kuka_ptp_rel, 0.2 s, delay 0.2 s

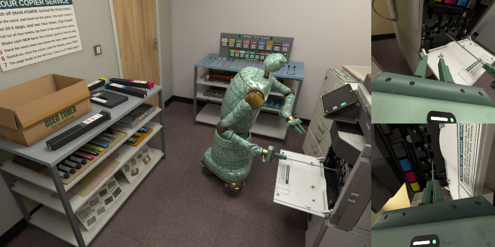R joints -21 4 6 115 -13 21 -81, 437 -285 600, 100 1 -2, -2 0 -100, 4. L joints 80 35 -103 124 -5 -66 -75, 529 -9 675, 73 -59 -35, -63 -78 0, 28. Torso joints 94. Base. Camera 330 -1739 1629, -36 79 -50, 91 41 0

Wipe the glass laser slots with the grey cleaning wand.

R: PTP_REL {A1 3.49, A2 0.52, A3 -0.47, A4 -1.00, A5 0.49, A6 -2.94, A7 1.11}
R: GRIP(0.0)
